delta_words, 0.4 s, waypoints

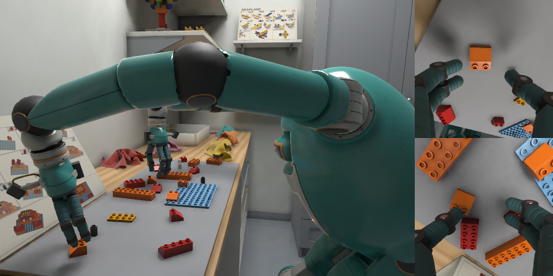R -168 272 987, -1 100 -2, 65 -1 -76, 54, tips 0 -36 146, 12 35 147, -12 35 147. L -255 277 559, 18 97 17, -47 -7 88, 53, tips 0 36 146, 12 -35 147, -12 -34 147. Base. Camera 338, 0 16 99, 100 -1 0

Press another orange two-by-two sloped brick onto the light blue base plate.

R left 21 down 6 away 22 tipnear 2 cw 25 tipleft 12 close 1t500499500i500500499m500500499 L right 0 open 1t500500500i500500500m500500500 B500500500
